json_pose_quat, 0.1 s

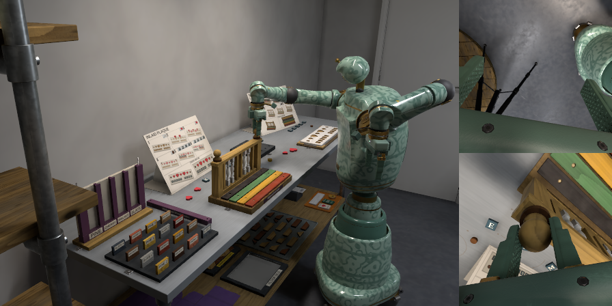R 571 -12 230, 0 0 -100, -38 92 0, 31. L 175 564 275, 0 1 -100, 0 -100 -1, 110. Base. Camera 663 1927 839, 2 -94 -35, -100 -2 0
{"right": {"position": [0.571, -0.012, 0.230], "rotation": [0.002, 0.196, -0.981, -0.002], "gripper": 0.031}, "left": {"position": [0.175, 0.564, 0.275], "rotation": [0.003, -1.000, -0.001, 0.000], "gripper": 0.110}, "base": [0.000, 0.000, 0.000]}

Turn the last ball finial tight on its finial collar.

{"right": {"position": [0.571, -0.012, 0.229], "rotation": [0.002, 0.200, -0.980, -0.002], "gripper": 0.046}, "base": [0.000, 0.000, 0.001]}
